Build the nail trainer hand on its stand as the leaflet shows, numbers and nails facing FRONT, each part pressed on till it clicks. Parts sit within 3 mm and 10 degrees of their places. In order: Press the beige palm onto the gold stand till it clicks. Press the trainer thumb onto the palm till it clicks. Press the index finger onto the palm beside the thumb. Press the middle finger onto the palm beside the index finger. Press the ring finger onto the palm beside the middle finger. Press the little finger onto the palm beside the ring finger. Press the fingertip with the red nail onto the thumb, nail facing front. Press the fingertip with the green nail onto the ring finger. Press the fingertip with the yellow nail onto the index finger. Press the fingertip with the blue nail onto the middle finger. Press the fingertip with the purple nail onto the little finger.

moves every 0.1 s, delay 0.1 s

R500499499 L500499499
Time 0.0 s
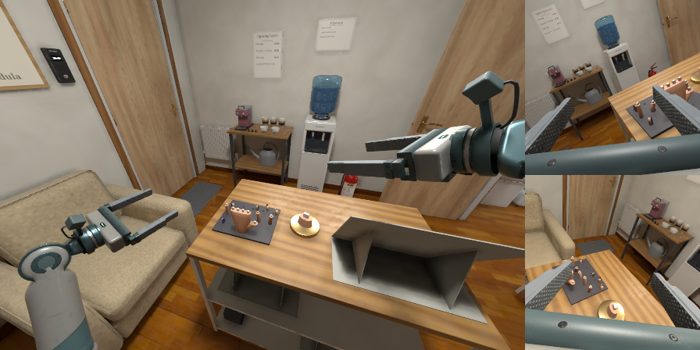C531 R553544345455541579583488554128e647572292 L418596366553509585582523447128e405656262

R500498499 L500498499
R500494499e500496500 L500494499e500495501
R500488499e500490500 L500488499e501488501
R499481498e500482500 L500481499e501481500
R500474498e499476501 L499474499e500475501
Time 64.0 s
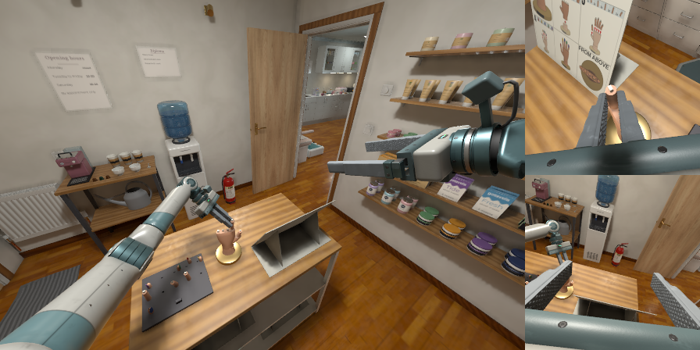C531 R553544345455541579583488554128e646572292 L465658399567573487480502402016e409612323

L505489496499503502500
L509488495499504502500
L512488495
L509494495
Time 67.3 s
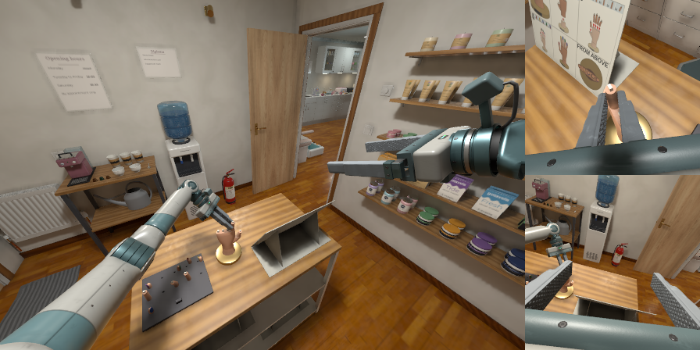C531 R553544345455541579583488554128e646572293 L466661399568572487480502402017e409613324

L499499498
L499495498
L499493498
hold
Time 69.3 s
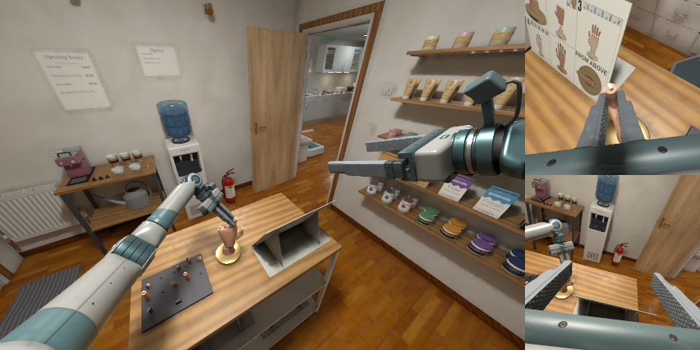C531 R553544344455541579583488554128e646572291 L469655397565575484476500403016e410611323

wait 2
L498499499
L495498500500499500500
L492498501501498500500
L489497501501497499500
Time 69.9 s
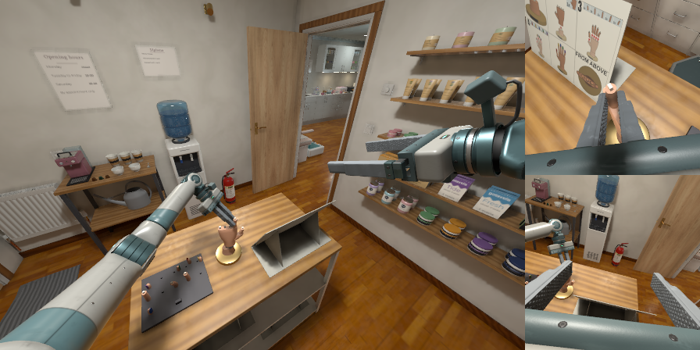C531 R553544344455541579583488554128e646572291 L469655397565574484476500403016e410611323

L490499501501497499500
L492501500
L496502499
L498503499
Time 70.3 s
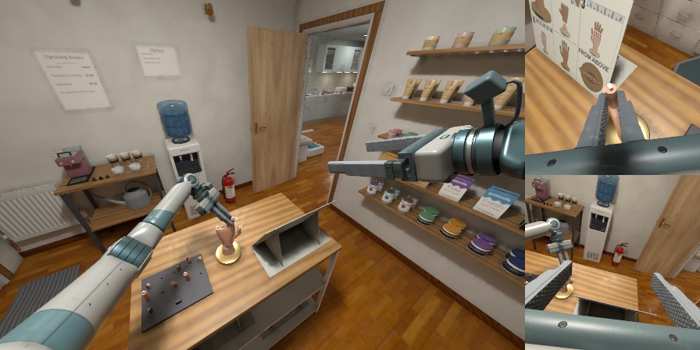C531 R553544344455541579583488554128e647572291 L466655398566574486479501402016e408611322

L499503499
L499504498
L500506498
L500506498
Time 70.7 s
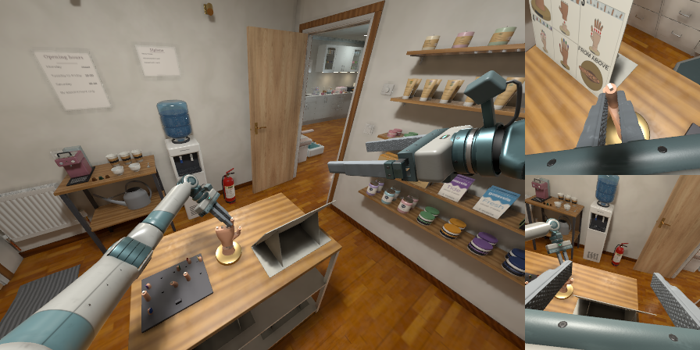C531 R553544344455541579583488554128e646572291 L466656398566574487479501402016e408612322

L500505499
L499502499
hold
hold
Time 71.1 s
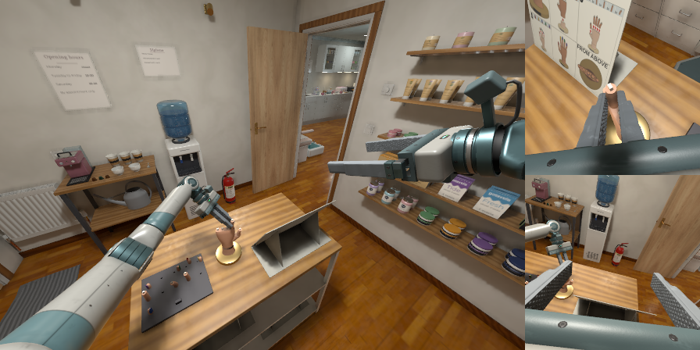C531 R553544344455541579583488554128e647572291 L466658398566574486479501402016e409612322

hold
L499502498
L500505498
L500507498
L500507499
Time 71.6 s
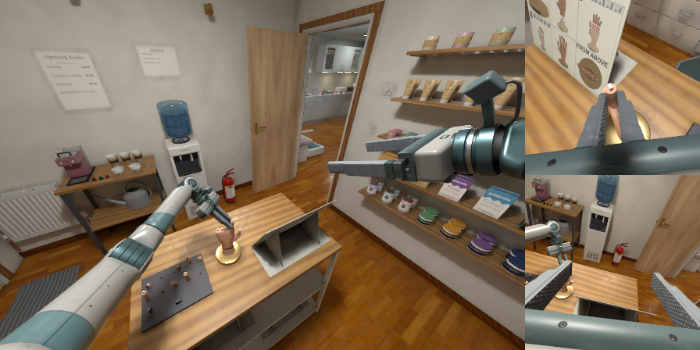C531 R553544344455541579583488554128e646572291 L466659398566574487479501402016e409613322

L499506499
L499506499
hold
L499503498
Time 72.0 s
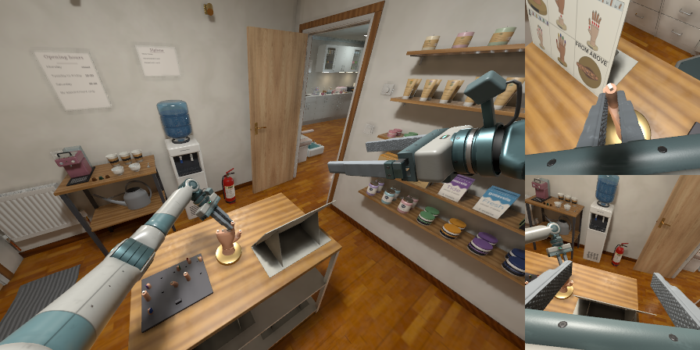C531 R553544344455541579583488554128e646572291 L466661398566574486479501402016e409613322

hold
hold
hold
hold
L499507498
